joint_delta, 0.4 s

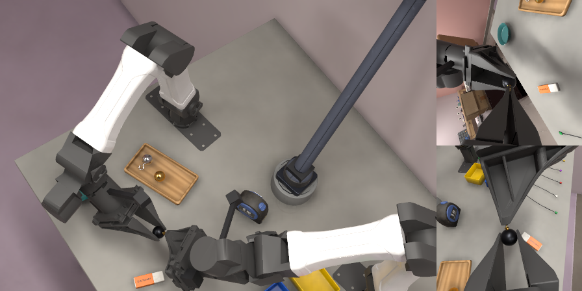R joints 10 13 106 64 41 79, 333 -91 945, -17 73 -66, 95 31 10, 24. L joints 42 2 114 12 71 67, 322 -65 962, 33 -74 -59, -10 59 -80, 1. Camera 614 213 2140, -37 -27 -89, -71 70 9

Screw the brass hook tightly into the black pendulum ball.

R500500500500500500490 L545512430552536018499
